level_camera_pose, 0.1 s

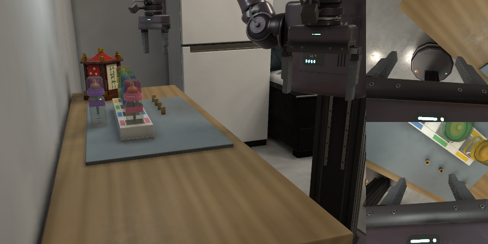R -102 130 1273, 0 100 0, -78 0 63, 80. L 254 154 670, 0 100 0, -77 0 63, 110. Base. Camera 384, -1 30 95, 100 3 0
R474532568500600500422500563080 L563538417500600500423500563110 B500500500

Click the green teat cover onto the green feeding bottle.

done
